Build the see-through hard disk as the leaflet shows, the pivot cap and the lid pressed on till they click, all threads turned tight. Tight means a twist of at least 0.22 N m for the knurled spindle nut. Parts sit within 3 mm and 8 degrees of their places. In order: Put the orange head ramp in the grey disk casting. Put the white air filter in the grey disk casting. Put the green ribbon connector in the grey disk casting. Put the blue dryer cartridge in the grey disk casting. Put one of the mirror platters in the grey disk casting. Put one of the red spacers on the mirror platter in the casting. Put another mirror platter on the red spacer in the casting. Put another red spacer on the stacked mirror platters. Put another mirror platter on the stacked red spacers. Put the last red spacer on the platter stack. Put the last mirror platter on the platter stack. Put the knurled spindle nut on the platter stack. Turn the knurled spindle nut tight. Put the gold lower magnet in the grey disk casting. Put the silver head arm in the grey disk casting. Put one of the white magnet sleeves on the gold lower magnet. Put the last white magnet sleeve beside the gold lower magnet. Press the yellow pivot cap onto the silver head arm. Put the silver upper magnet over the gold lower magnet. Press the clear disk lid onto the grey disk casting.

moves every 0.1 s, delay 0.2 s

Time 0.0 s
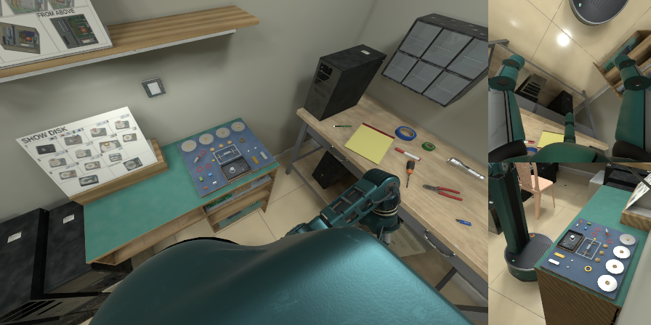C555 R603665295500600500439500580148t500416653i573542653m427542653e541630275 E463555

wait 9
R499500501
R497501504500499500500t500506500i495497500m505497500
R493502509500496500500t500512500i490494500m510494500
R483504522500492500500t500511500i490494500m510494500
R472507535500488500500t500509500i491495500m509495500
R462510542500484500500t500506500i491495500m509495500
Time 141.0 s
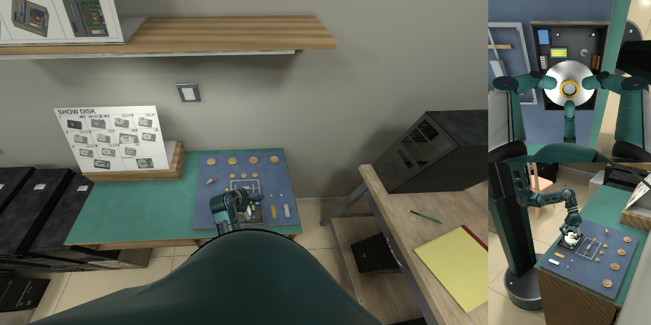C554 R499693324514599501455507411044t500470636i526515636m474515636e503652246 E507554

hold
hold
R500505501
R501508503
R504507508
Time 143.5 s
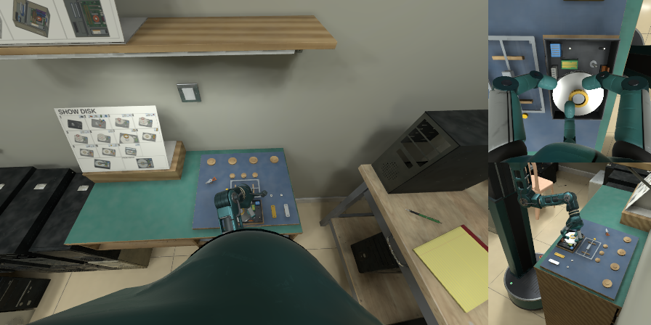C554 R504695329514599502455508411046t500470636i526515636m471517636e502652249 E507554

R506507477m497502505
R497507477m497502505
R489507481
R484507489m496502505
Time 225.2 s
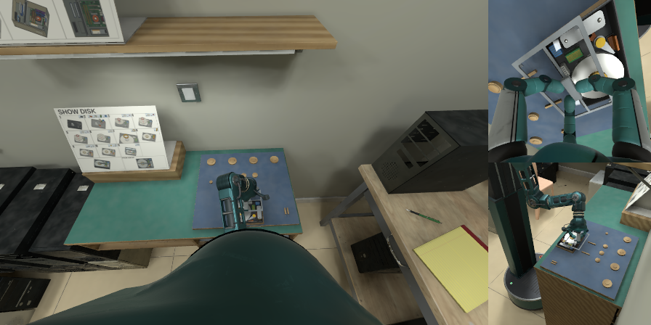C554 R502692332500600501416500446020t500482635i516509636m485509635e500650259 E507554

R501500488
R500500494
R500500497
R500500499
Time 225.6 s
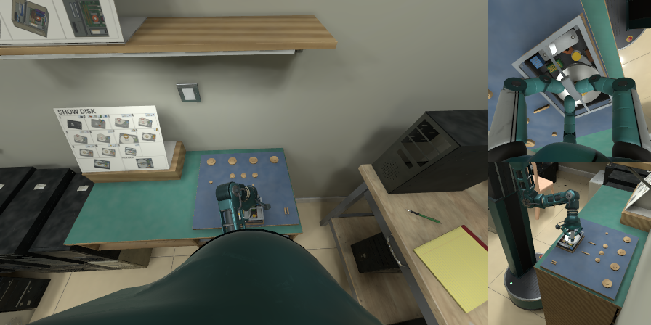C554 R503692325500600500416500446020t500482635i516509636m485509635e501651253 E507554

hold
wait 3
R499501501
R499503501500501500500
R499505500
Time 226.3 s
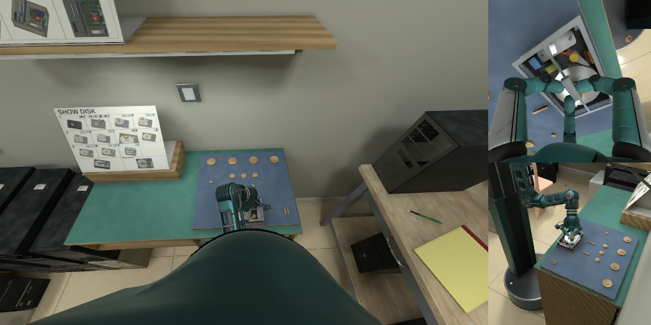C554 R502692325500600500416500446020t500482635i516509636m485509635e501651253 E507554

R499506500
R500505500
R500502500
hold
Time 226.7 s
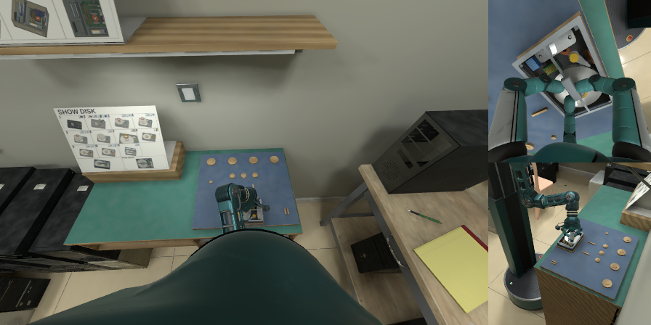C554 R502694325500600500415500447020t500482635i516509636m485509635e501651253 E507554

hold
R500502500
R500504500
R500505500
R500505500
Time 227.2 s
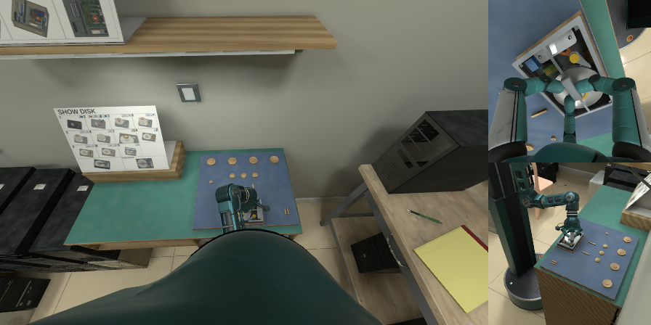C554 R502695325500600500415500447020t500482635i516509636m485509635e501651253 E507554

R500506500
R500507500
R500509500
R500510500
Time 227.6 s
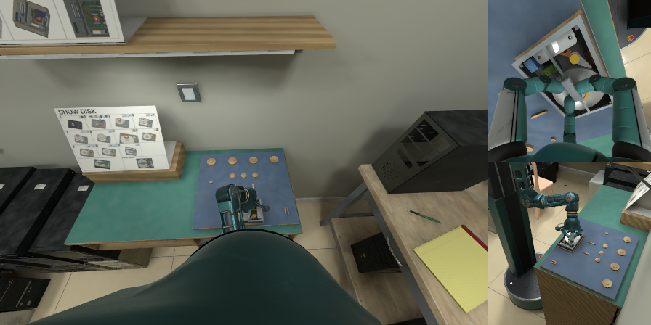C554 R502696326500600501415500447020t500482635i517510634m485509634e501651253 E507554

hold
R500508500
R500505500
R500501500
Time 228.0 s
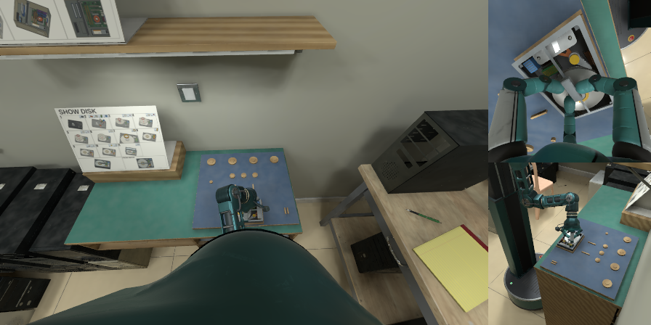C554 R502696326500600501415501447020t500482634i517510634m485509634e501651254 E507554

R500499500
R500497500
R500497500
Ri498499499
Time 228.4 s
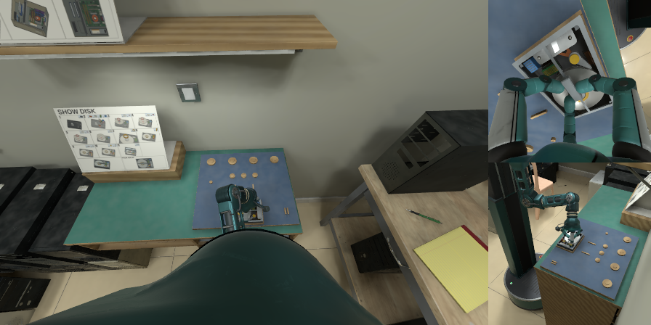C554 R502695325500600500415500447020t500482635i517510636m485509635e501651252 E507554

hold
Rt500501500i497498499m502499500
hold
Rt500498500i499500499m499500500
Rt500493501i504502500m494503501
Rt500490502i507504500m491505501
Rt500492501i508504500m491505501
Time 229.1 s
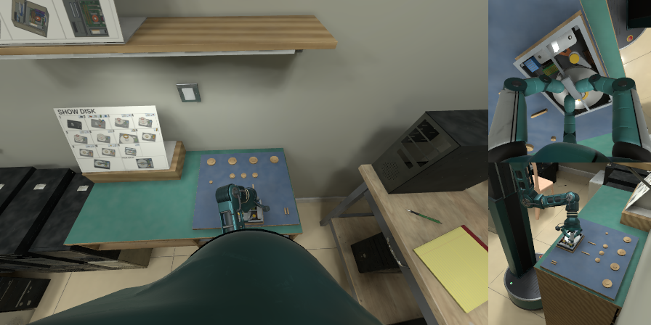C554 R502695325500600500415500447023t500480636i518510637m484509636e501651253 E507554

Ri505503500m495503500
hold
hold
hold
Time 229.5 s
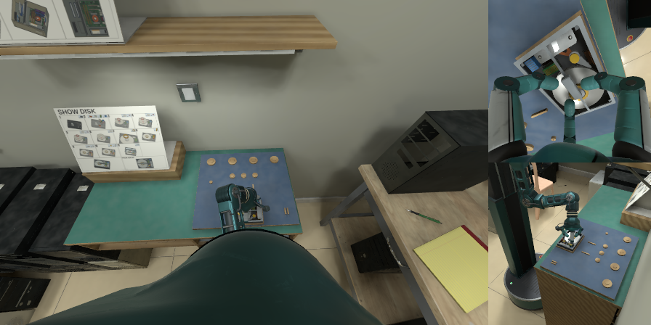C554 R502695325500600500415500447040t500472637i525514637m476514636e501651253 E507554

R500499500
R500497500
R500493500
R500487500
R500479500
R500473500
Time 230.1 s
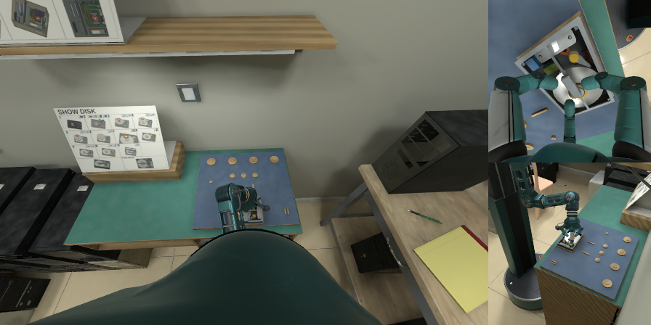C554 R502693325500600500415500447040t500472637i525514637m476514636e501651253 E507554

R500469500
R500466499
R500467500
R500470500
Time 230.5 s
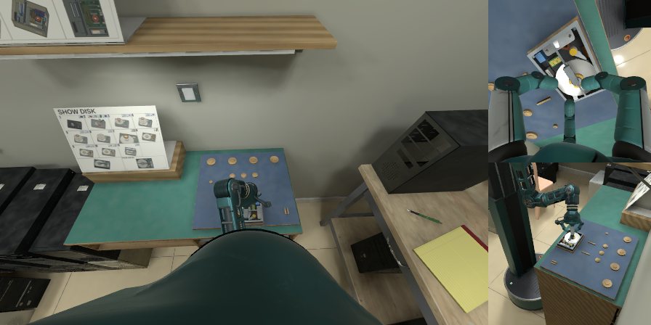C554 R502681325500600501415500447040t500472637i525514637m476514636e500651258 E507554

R500477500
R500484500
R500490500
R500495500
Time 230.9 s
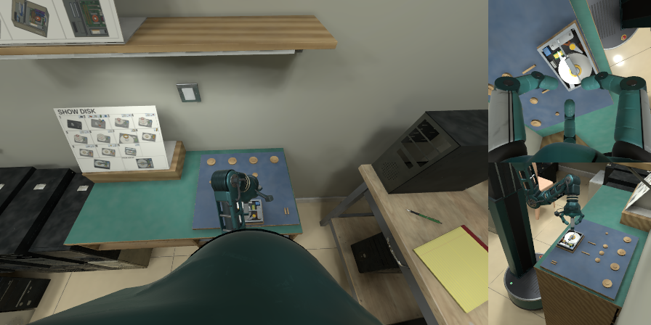C554 R502669325500600501415500447040t500472637i525514637m476514636e499650263 E507554

hold
hold
hold
hold
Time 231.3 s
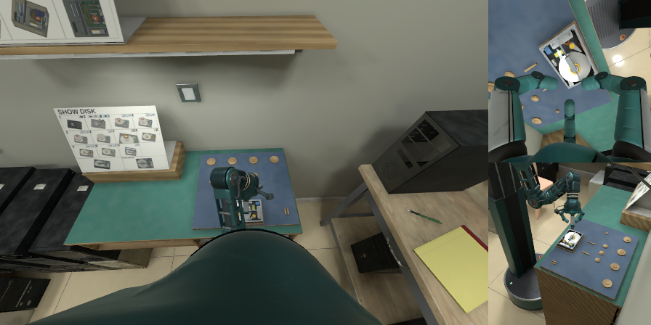C554 R502667325500600500415500447040t500472637i525514637m476514636e499650264 E507554

hold
hold
hold
hold
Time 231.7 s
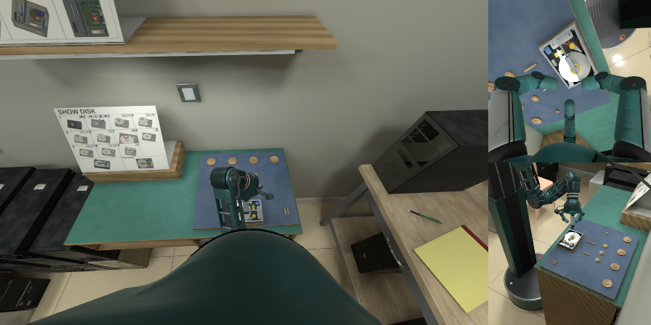C554 R502668325500600500415500447040t500472637i525514637m476514636e499650264 E507554

hold
hold
hold
hold
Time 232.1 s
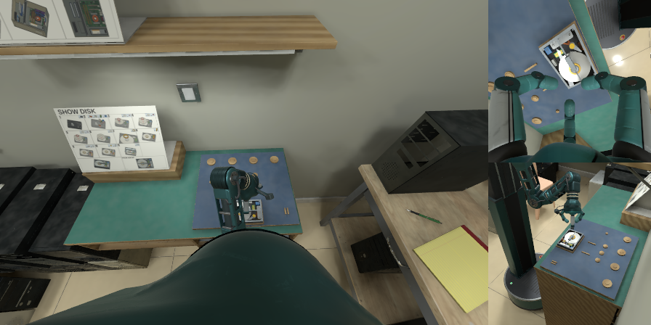C554 R502668325500600500415500447040t500472637i525514637m476514636e499650264 E507554

done
